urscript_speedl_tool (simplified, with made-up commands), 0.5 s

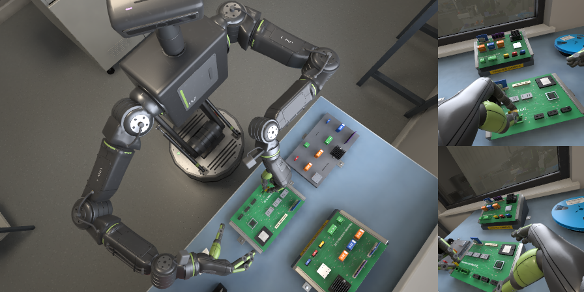R 10 738 -85, 55 53 65, 76 -1 -65, 96, tips 15 -12 123, 21 106 124, 4 106 125, -13 107 122, -28 104 102. L 114 757 71, -26 89 -37, -81 0 58, 0, tips 15 -39 124, 16 -54 126, 6 -45 63, -10 -42 56, -22 -42 51. Base. Camera 842, -6 96 28, 100 6 0

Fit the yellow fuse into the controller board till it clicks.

right: speedl(in_tool([0.000, 0.000, 0.000, 0.00, 0.00, 0.00]), a=5)
right: rq_move(0)
right: set_thumb([0.000, 0.000, 0.000])
right: set_index([0.000, 0.000, 0.000])
right: set_middle([0.000, 0.000, 0.000])
right: set_ring([0.000, 0.000, 0.000])
right: set_little([0.000, 0.000, 0.000])
left: speedl(in_tool([0.073, 0.019, 0.083, 0.00, 0.00, 0.00]), a=5)
left: rq_move(255)
left: set_thumb([0.000, 0.000, 0.000])
left: set_index([0.000, 0.000, 0.000])
left: set_middle([0.000, 0.000, 0.000])
left: set_ring([0.000, 0.000, 0.000])
left: set_little([0.000, 0.000, 0.000])
set_base([0.000, 0.000, 0.000])
